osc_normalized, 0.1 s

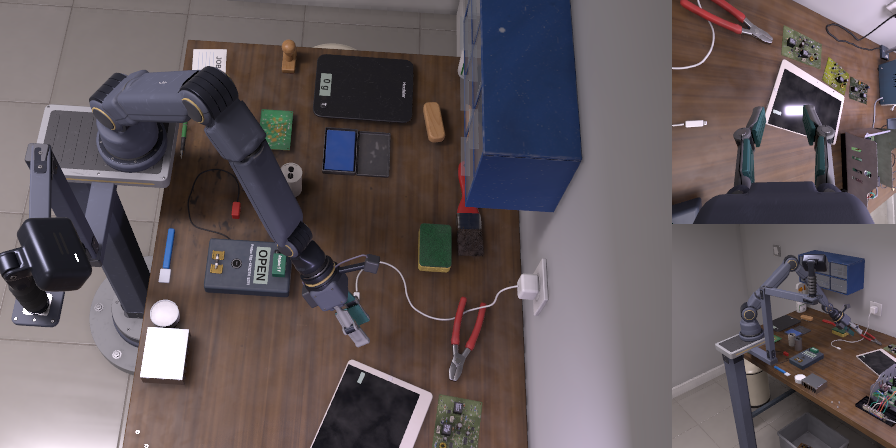R 565 -329 145, 55 -40 -73, 0 -88 48, 48. Camera 508 -878 1680, 0 44 -90, 100 6 3

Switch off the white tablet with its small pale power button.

[-0.021, 0.015, 0.014, -0.002, -0.003, 0.000, -0.74]
